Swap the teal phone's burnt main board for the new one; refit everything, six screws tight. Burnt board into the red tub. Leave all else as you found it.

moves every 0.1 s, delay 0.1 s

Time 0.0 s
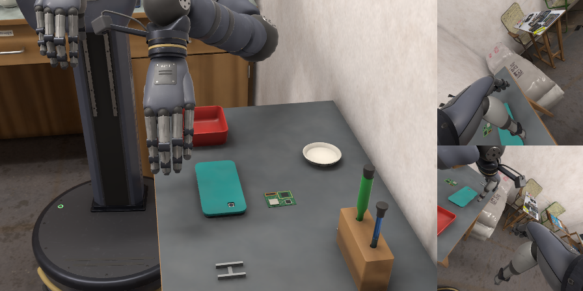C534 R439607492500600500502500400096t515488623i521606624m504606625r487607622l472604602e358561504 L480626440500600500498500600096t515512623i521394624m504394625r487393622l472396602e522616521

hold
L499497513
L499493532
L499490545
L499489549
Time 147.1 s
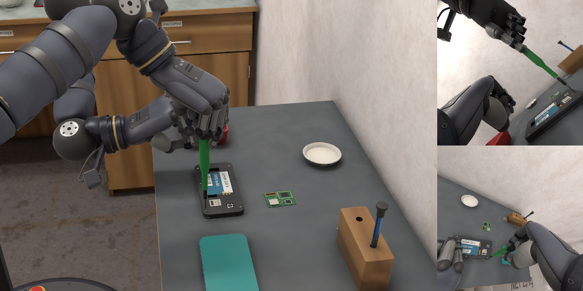C534 R498616427502600499597498475002t515534624i516558625m506545563r490543556l478542551e421583373 L498634456585549518449586507000t521456580i518452625m506457574r490460567l478461560e431597521

R500501501
hold
hold
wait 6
R500498500
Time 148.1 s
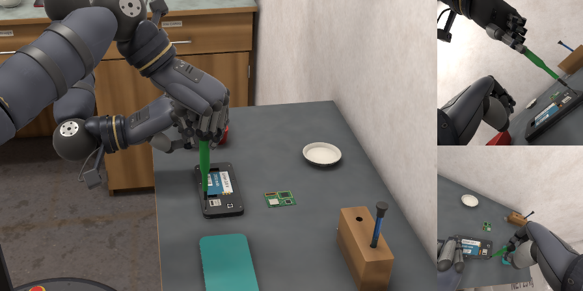C534 R498616428502600499597498475002t515534624i516558625m506545563r490543556l478542551e421584373 L498634456585549518449586507000t521456580i518452625m506457574r490460567l478461560e431597521

R500497500
hold
R500501500
hold
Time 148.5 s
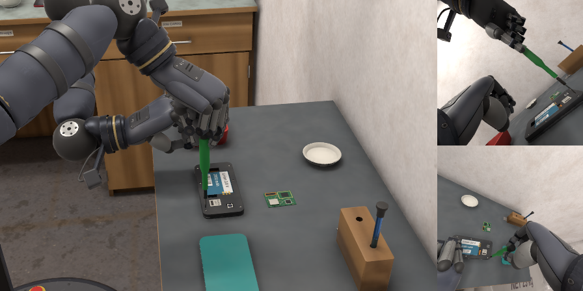C534 R498616428502600499597498475002t515534624i516558625m506545563r490543556l478542551e421584373 L498634456585549518449586507000t521456580i518452625m506457574r490460567l478461560e431597521

R499502500
hold
hold
R500500500
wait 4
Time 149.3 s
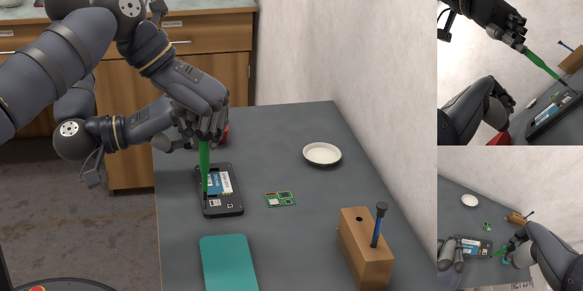C534 R498616427502600499597498475002t515534624i516558625m506545563r490543556l478542551e421584373 L498634456585549518449586507000t521456580i518452625m506457574r490460567l478461560e431597521

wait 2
R500498500
R500497500
hold
R500500500
R500501500
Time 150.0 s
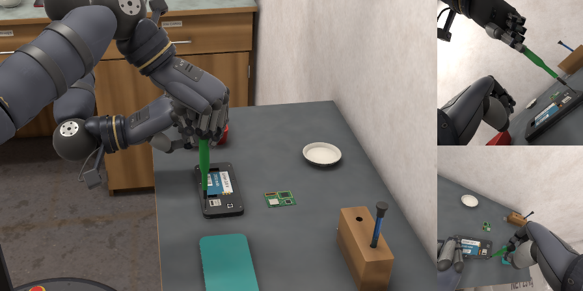C534 R498616427502600499597498475002t515534624i516558625m506545563r490543556l478542551e421583373 L498634456585549518449586507000t521456580i518452625m506457574r490460567l478461560e431597521

R500502500
hold
hold
hold
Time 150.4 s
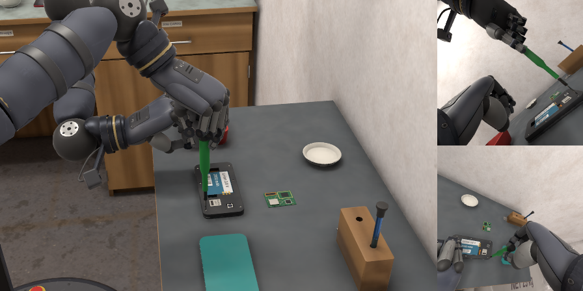C534 R498616427502600499597498475002t515534624i516558625m506545563r490543556l478542551e421584373 L498634456585549518449586507000t521456580i518452625m506457574r490460567l478461560e431597521

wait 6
R500501501
R500502502
hold
R500501500
R500501500
